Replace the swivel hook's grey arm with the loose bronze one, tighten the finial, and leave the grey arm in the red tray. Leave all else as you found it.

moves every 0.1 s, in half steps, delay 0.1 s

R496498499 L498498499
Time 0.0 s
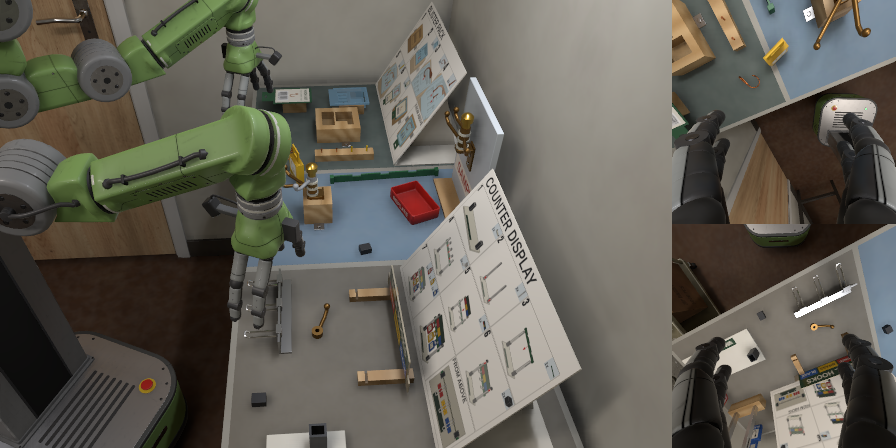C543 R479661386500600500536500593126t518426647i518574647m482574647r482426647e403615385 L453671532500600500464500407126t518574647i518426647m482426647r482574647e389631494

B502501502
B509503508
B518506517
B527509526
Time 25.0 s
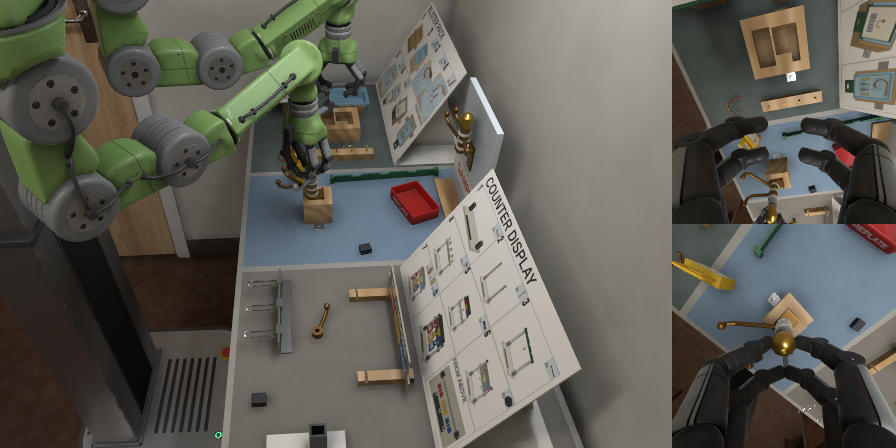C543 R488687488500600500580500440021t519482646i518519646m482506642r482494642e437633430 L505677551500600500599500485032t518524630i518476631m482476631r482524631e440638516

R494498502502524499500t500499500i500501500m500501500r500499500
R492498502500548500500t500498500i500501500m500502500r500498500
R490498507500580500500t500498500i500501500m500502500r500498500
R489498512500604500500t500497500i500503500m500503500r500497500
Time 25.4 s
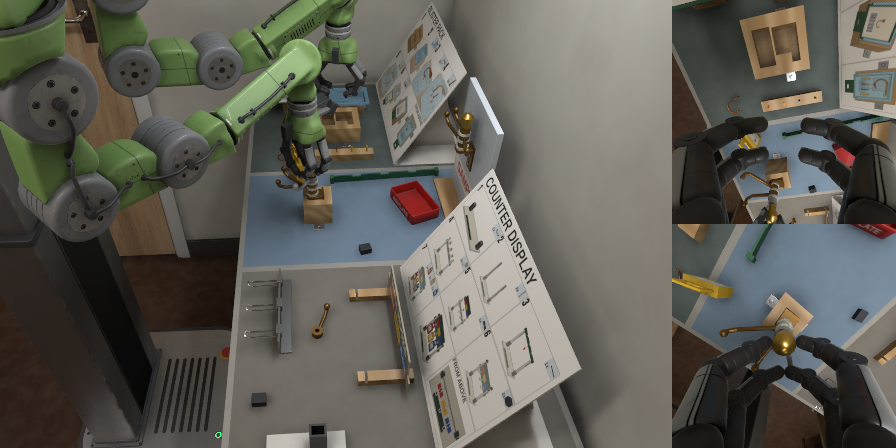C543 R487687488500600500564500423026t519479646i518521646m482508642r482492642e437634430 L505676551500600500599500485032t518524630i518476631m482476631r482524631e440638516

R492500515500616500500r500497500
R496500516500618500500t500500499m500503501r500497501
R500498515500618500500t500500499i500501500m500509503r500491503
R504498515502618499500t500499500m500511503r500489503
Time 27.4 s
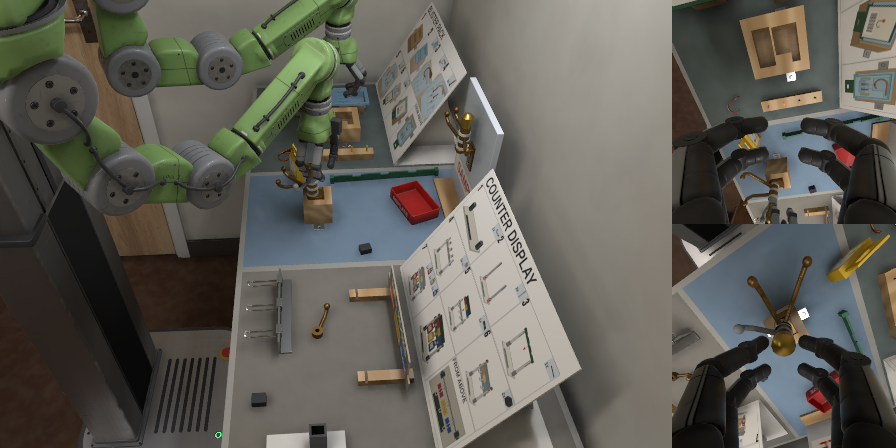C543 R494687489500600500550500587032t519476646i518524646m482524646r482476646e444650436 L505677551500600500599500485032t518524630i518476631m482476631r482524631e440638516

R488500489500596500500
R489500491500572500500
R492498494500538500500
hold
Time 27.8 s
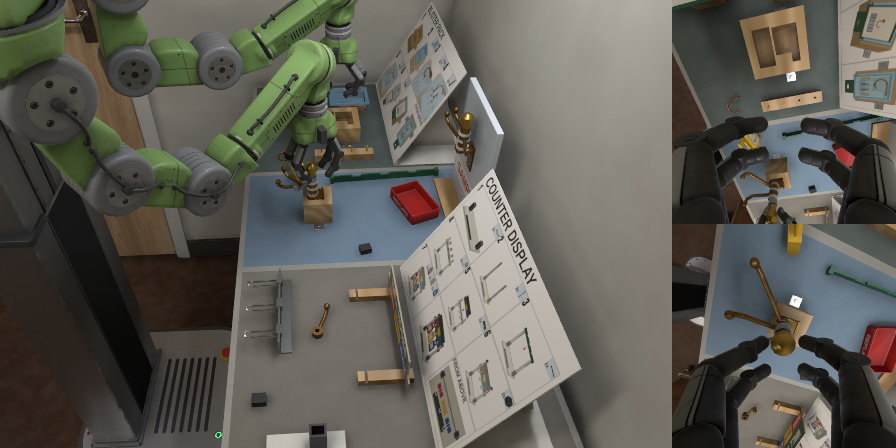C543 R492687487500600500592500540032t519476646i518524646m482524646r482476646e443653435 L505677551500600500599500485032t518524630i518476631m482476631r482524631e440638516

hold
R498500499500500500500
hold
hold
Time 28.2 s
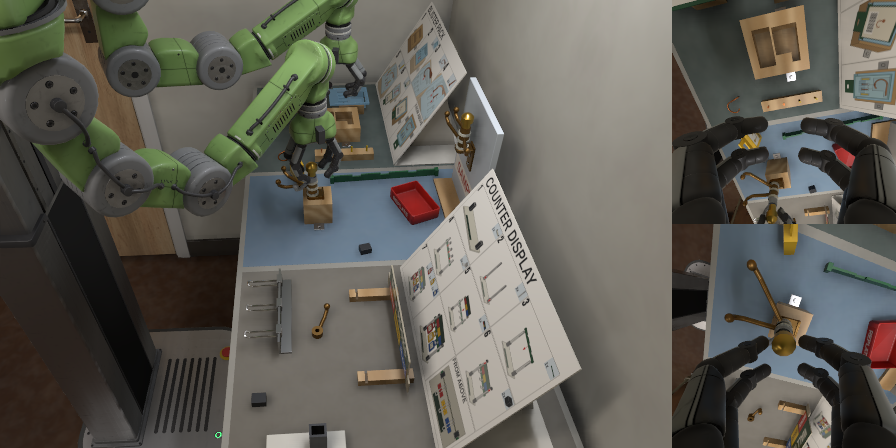C543 R492687487500600500592500538032t519476646i518524646m482524646r482476646e443653435 L505677551500600500599500485032t518524630i518476631m482476631r482524631e440638516

Rt500502500i500498500m500498500r500502500
R499496496500498500500t500507500i500492500m500492500r500508500
Rt500506500i500495500m500495500r500505500
Rt500504499i500493498m500493498r500507498
Rt500509496i500485494m500486494r500514494
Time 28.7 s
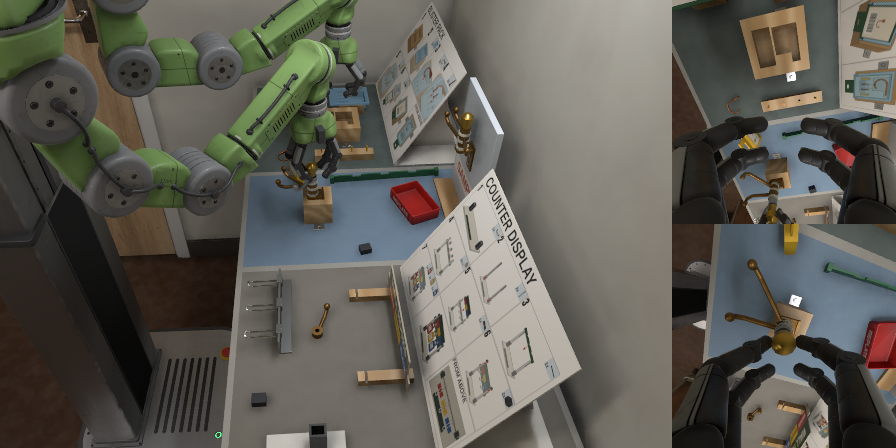C543 R492687487500600500592500539024t519480646i518520647m482518646r482482646e443652435 L505677551500600500599500485032t518524630i518476631m482476631r482524631e440638516

R498500499500498500500t500515493i500476489m500479490r500521490
R500498500500484500500i500477490m500483492r500517492
R502498501500462500500t500516494i500476490m500489496r500511496
R507498504502428499500
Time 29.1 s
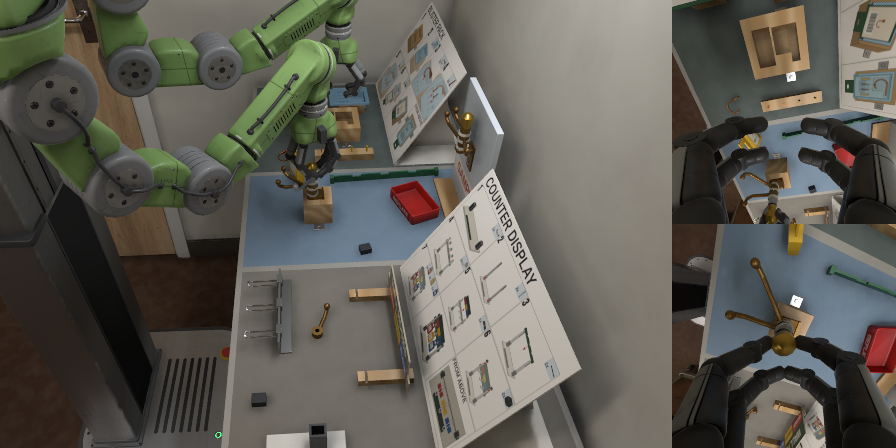C543 R492687487500600500588500547021t519482645i518519646m482506641r482494641e443652435 L505677551500600500599500485032t518524630i518476631m482476631r482524631e440638516

R509496508502398499500t499511497i500483495m500497500r500503500
R508496512500382500500t499509497i500486496m500499500r500501500
R504498515500378500500t500511496i500483494m500496498r500504498
R501498516500380500500t500513495i500480492m500493497r500507497
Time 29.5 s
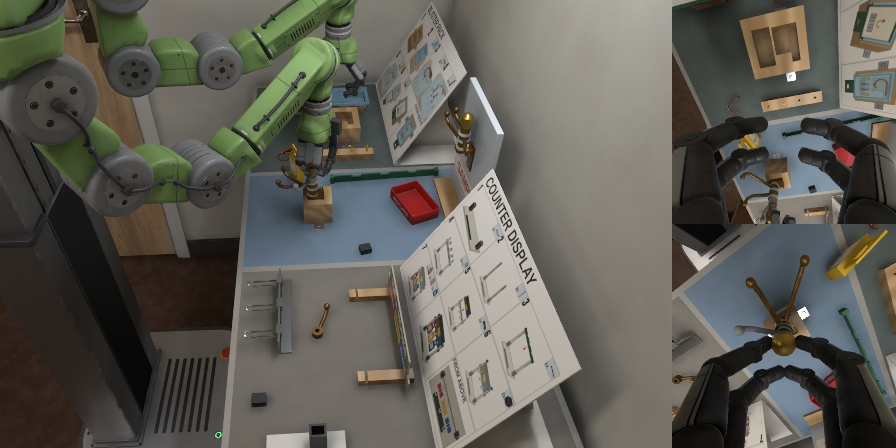C543 R494687490500600500532500595021t518481646i518519646m482507642r482493642e444650436 L505677551500600500599500485032t518524630i518476631m482476631r482524631e440638516

R496498516500380500500t500515494i500478491m500491496r500509496
R492498515502380499500t500516493i500476489m500489494r500511494
R489498514502380499500
R486498510502380499500i500476490m500490495r500510495
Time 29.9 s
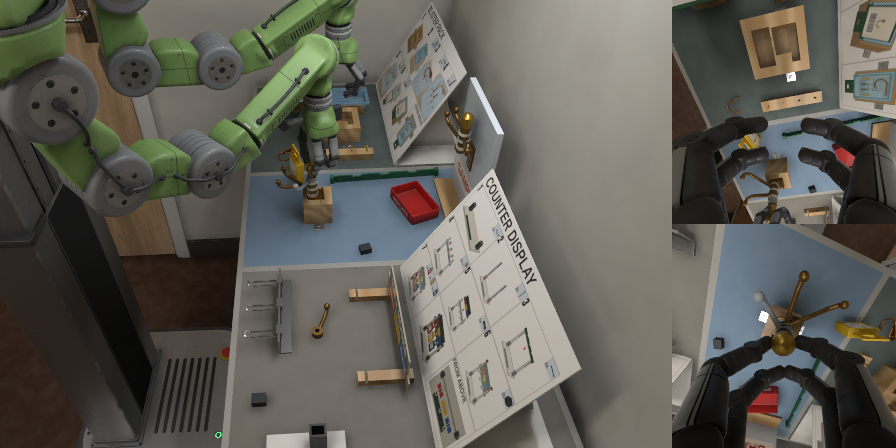C543 R494687493500600500447500585021t519482646i518518646m482506642r482494642e445646438 L505677551500600500599500485032t518524630i518476631m482476631r482524631e440638516

R484498509499380498500
R481498506499380498500
R480498502500380500500
R480498495500380500500
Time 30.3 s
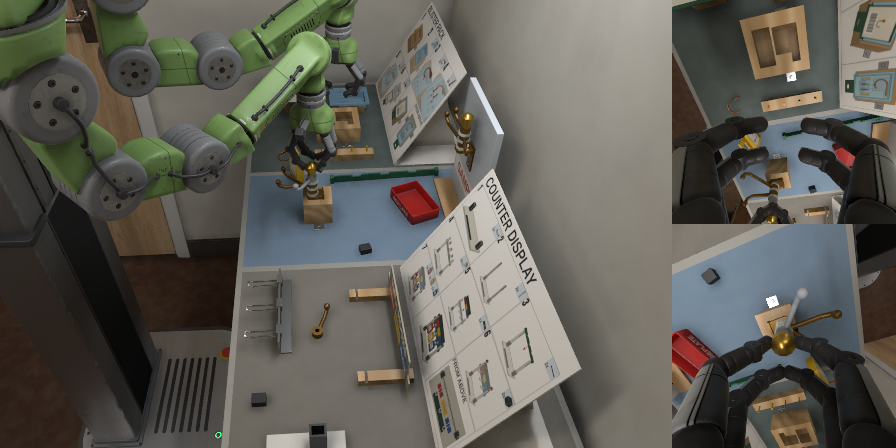C543 R491687496500600500401500512021t519482646i518518646m482506642r482494642e443643438 L505677551500600500599500485032t518524630i518476631m482476631r482524631e440638516

R481498493500380500500
R482498489500380500500
R483498486500380500500
R487498483500380500500
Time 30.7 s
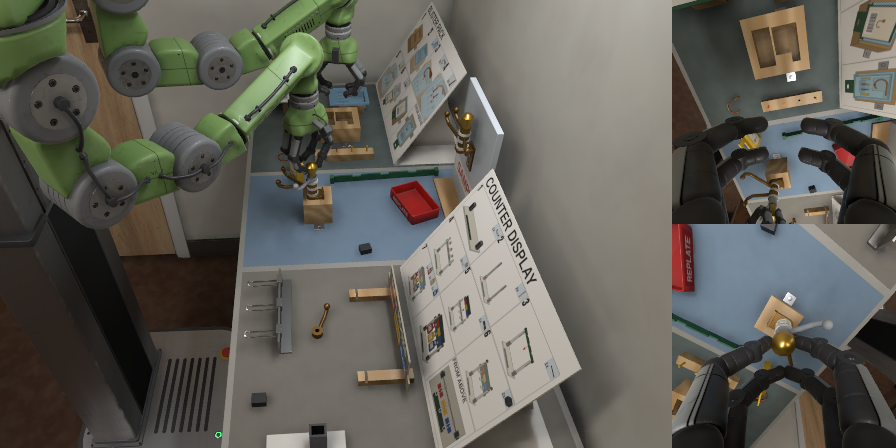C543 R487687494500600500428500431021t519482646i518518646m482506642r482494642e440641436 L505677551500600500599500485032t518524630i518476631m482476631r482524631e440638516

R491498482500378500500
R494498479500378500500
R498498480500380500500
R503498480500380500500
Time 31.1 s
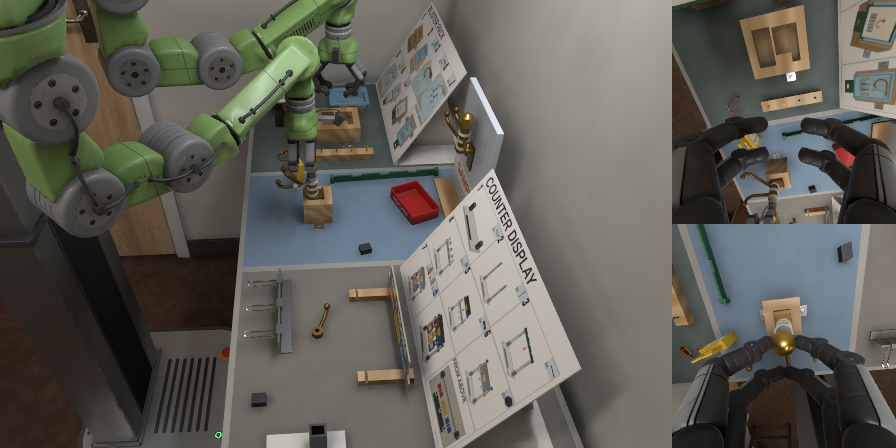C543 R486687491500600500509500400021t519482646i518518646m482506642r482494642e437638432 L505677551500600500599500485032t518524630i518476631m482476631r482524631e440638516

R505498482500384500500
R506498486500404500500
R505498490500432500500t500513495i500482493m500492496r500508496
R502498493499466498500t500504499i500494498m500497499r500503499
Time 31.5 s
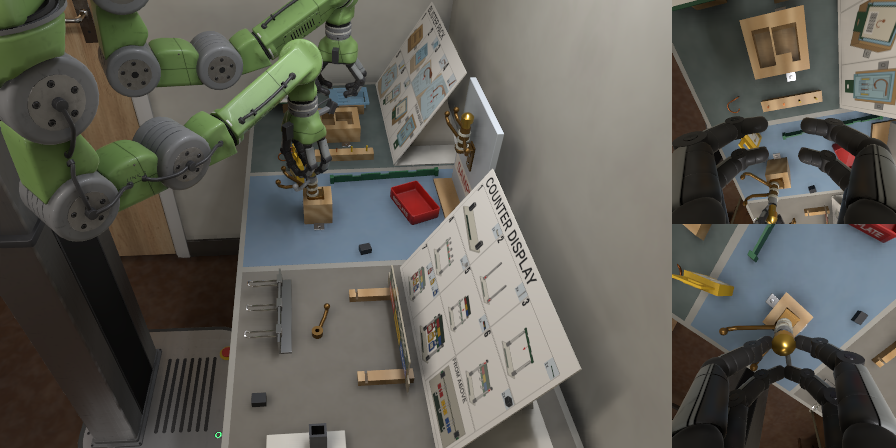C543 R487687488500600500576500434021t519482646i518518646m482506642r482494642e437634430 L505677551500600500599500485032t518524630i518476631m482476631r482524631e440638516

R499498496499494498500t500499500i500501500m500501500r500499500
R494498500500524500500t500499500i500501500m500501500r500499500
R492498502500548500500t500498500i500501500m500502500r500498500
R492498509500578500500t500498500i500502500m500502500r500498500
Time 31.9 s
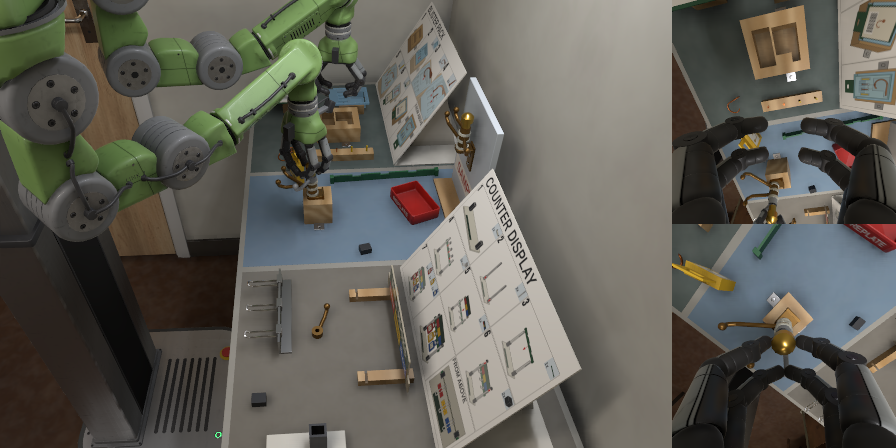C543 R487687488500600500574500432025t519480646i518521646m482507642r482493642e437634430 L505677551500600500599500485032t518524630i518476631m482476631r482524631e440638516

R491498513500604500500t500496500i500503500m500503500r500497500
R492500515500616500500m500504501r500496501
R494498516502620499500t500499500m500510503r500490503
R498498515502620499500m500511503r500489503
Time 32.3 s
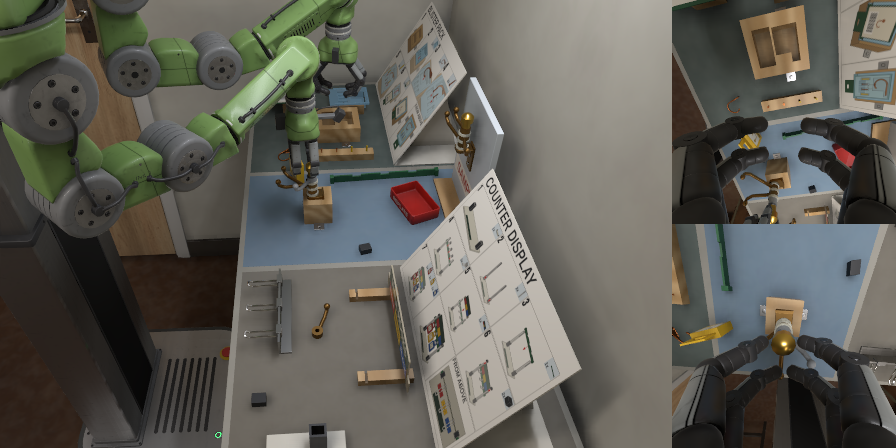C543 R486687491500600500507500400031t519476646i518523646m482511643r482489643e437637432 L505677551500600500599500485032t518524630i518476631m482476631r482524631e440638516

R502498514500618500500t499501500m500510503r500490503
R508498512500618500500
R512498511500618500500m500504501r500496501
R513500509500618500500
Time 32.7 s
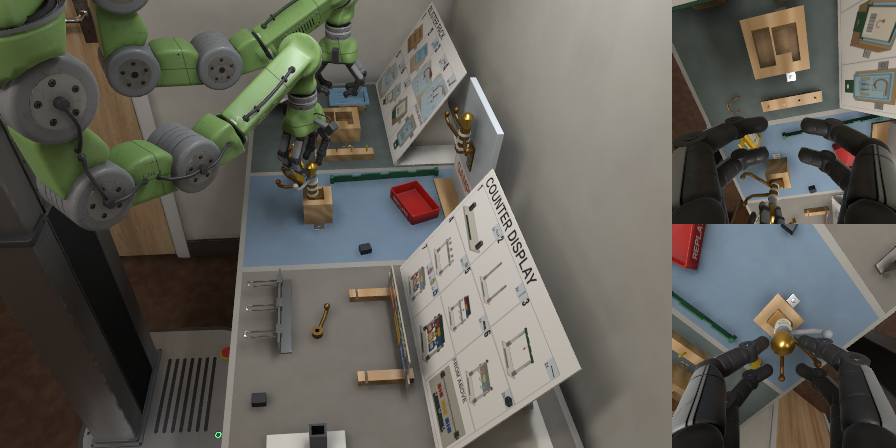C543 R487687494500600500428500431031t518476646i518524646m482522646r482478646e439641435 L505677551500600500599500485032t518524630i518476631m482476631r482524631e440638516

R514498506502618499500
R515498502502618499500
R515498496500618500500
R514498492500618500500
